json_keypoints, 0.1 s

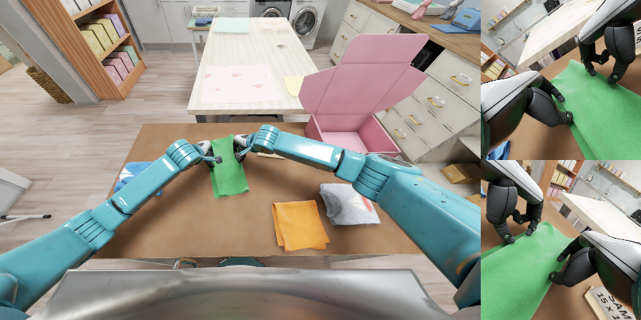R 538 11 835, -5 19 -98, 93 37 2, 16, tips 15 25 124, 15 68 126, 6 44 74. L 513 113 835, 5 -19 -98, -99 -11 -3, 15, tips 15 -26 124, 15 -68 126, 6 -43 74. Base. Head 0 54. Camera 136 0 1365, 58 0 -81, 0 -100 0
{"right": {"points": [543.8, -12.1, 952.3, 521.2, 4.2, 834.2, 554.5, 17.5, 835.1], "thumb": [15.0, 25.1, 124.4], "index": [15.4, 68.3, 125.6], "middle": [6.5, 43.6, 74.2]}, "left": {"points": [507.4, 135.3, 952.7, 495.6, 110.8, 834.5, 530.1, 114.4, 835.4], "thumb": [15.1, -26.1, 124.0], "index": [15.2, -68.3, 125.6], "middle": [6.4, -43.3, 73.9]}, "base": [0.0, 0.0, 0.000], "head": [-0.001, 0.949]}

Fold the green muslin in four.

{"right": {"points": [544.7, -12.1, 946.3, 522.1, 4.2, 828.2, 555.6, 17.5, 829.1], "thumb": [15.0, 25.7, 124.0], "index": [15.4, 68.4, 125.6], "middle": [6.4, 43.6, 74.3]}, "left": {"points": [507.2, 133.2, 946.5, 495.6, 107.5, 828.5, 530.1, 111.4, 829.4], "thumb": [14.4, -25.6, 124.7], "index": [15.1, -68.4, 125.6], "middle": [6.4, -43.3, 74.1]}, "base": [-0.2, -0.2, 0.000]}
